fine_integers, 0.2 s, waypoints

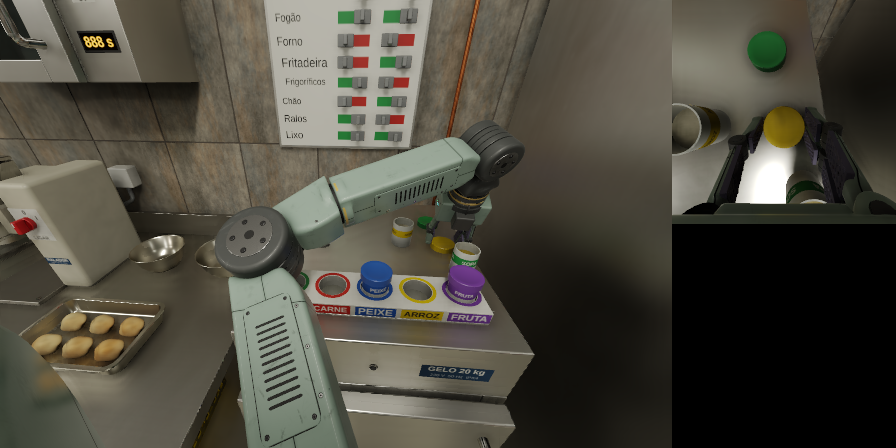R 767 114 27, 38 16 -91, 37 -93 0, 51. Base. Camera 231 51 343, 71 49 -50, 56 -83 0
76734,11439,2718,-29360,-5693,-6326,5142,0,0,0

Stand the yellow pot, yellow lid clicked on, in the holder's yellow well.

76481,11631,5518,-29370,-5683,-6324,4242,-42,-36,-1
